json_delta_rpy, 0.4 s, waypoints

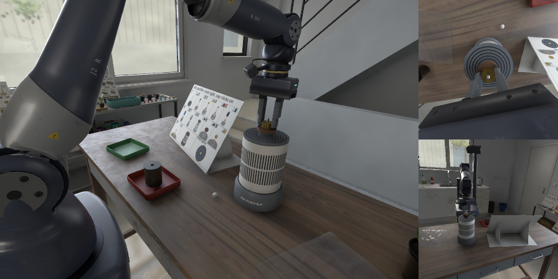R 583 -54 256, -1 0 -100, -16 99 0, 30. Base. Camera 104 -372 438, 59 70 -40, 77 -64 3

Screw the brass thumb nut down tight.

{"arm": {"position": {"x": 0.8, "y": 0.2, "z": 0.5}, "rotation": {"roll": -0.4, "pitch": -0.2, "yaw": 0.1}, "grip": 0.40}, "base": {"forward": 0.1, "left": 0.0, "turn_left": 0.0}}
